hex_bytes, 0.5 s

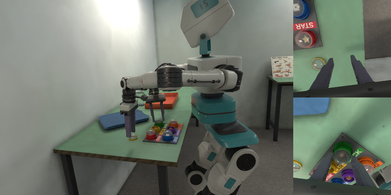R 40 437 1156, 7 91 -40, 99 0 17, 54. L -117 397 899, -7 100 2, -29 0 -96, 50. Base. Camera 485, -2 24 97, 100 9 0

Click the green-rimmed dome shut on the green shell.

7C47FF79A7EE9448088688008008008008008009C7800800800
